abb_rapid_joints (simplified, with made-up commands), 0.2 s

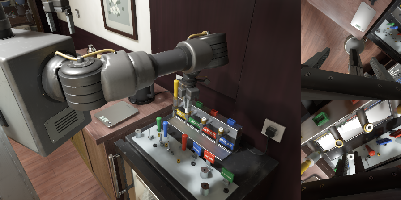R joints 92 34 -110 80 -72 5 -6, 582 -322 189, -1 0 -100, -62 -79 0, 17. L joints 170 15 -145 122 -32 54 -172, 384 187 560, 0 0 -100, 0 -100 0, 110. Torso joints 941. Base. Camera -229 -616 766, 72 45 -53, 50 -86 -4
T_ROB_R: MoveAbsJ [91.6,34.3,-109.8,79.5,-71.8,5.0,-6.1], v10, fine, tool0;
T_ROB_R: g_MoveTo 17.0;
T_ROB_L: MoveAbsJ [169.5,14.8,-144.5,121.8,-31.7,53.8,-172.3], v10, fine, tool0;
T_ROB_L: g_MoveTo 110.0;
Set_torso [941.0];
Set_base [0.0,0.0,0.0];

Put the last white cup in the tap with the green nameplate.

T_ROB_R: MoveAbsJ [91.4,29.0,-111.6,68.3,-70.9,8.7,-11.3], v300, fine, tool0;
T_ROB_R: g_MoveTo 14.3;
T_ROB_L: MoveAbsJ [169.6,14.8,-144.3,122.0,-31.6,53.7,-172.0], v10, fine, tool0;
